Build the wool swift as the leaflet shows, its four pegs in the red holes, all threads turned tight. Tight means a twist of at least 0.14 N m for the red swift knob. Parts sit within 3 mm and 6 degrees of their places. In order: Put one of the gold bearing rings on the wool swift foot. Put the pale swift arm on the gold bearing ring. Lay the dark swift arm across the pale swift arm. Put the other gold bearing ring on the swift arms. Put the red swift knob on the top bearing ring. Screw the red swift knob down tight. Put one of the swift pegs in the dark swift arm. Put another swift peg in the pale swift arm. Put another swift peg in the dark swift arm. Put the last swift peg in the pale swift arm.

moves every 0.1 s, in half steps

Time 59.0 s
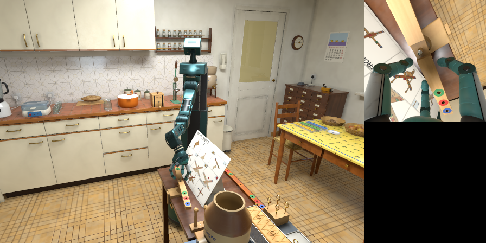C520 R502681530501600496425504566061t500462653i533519652m466519652e505625608

R500462500t500506499i494497499m505497499
R500436500t500501500i499499500m502499500
R501416501t500502500i497498500m503498500
R503400500t500498500i502501500m499500500
R506394500i501501500m499500500
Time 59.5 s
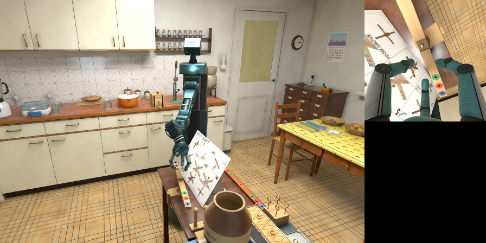C520 R502664530501600495425504566054t500465652i530517652m469518652e504622607

R514392502
R526394504
R543400507
R560410509
R578428512
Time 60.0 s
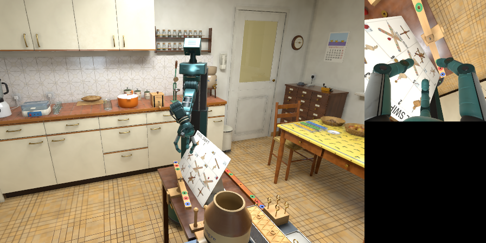C520 R511637531501600495425504567057t500463652i532518652m468518652e508614601

R591446513503500500500
R601464514
R607478516
R608490518503498500500
R610496516
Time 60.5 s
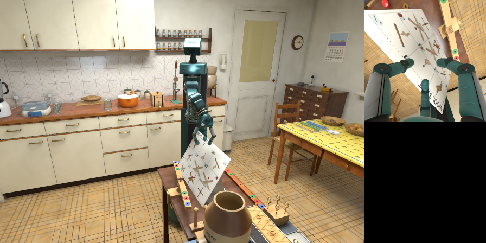C520 R538628536500600497425502566057t500463652i532518652m468518652e523613600

R610500516
R610502516
R608506515501500499500
R607512516
R604526516
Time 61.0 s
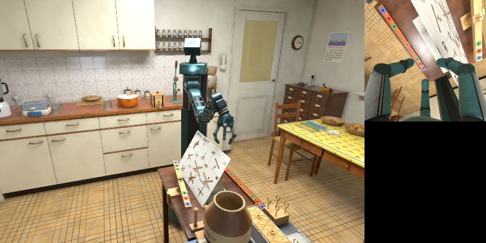C520 R567629540501600498425502566057t500463652i532518652m468518652e541613602

R598540517
R586560513501500501500
R574576511
R554592509
R537600507
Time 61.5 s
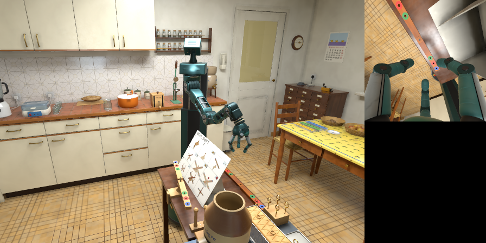C520 R588646543500600500425500566057t500463652i532518652m468518652e552619609

R520608502
R510610501
R503610500501498499500
R500608500
R497598500
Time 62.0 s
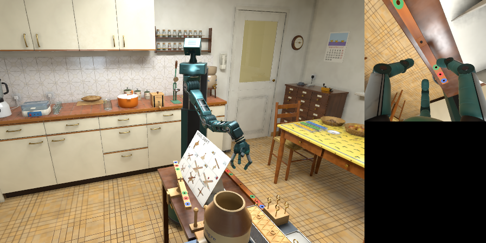C520 R592675544500600501424499566057t500463652i532518652m468518652e551627614

R499586501
R499562499
R499540499
R500520500
hold
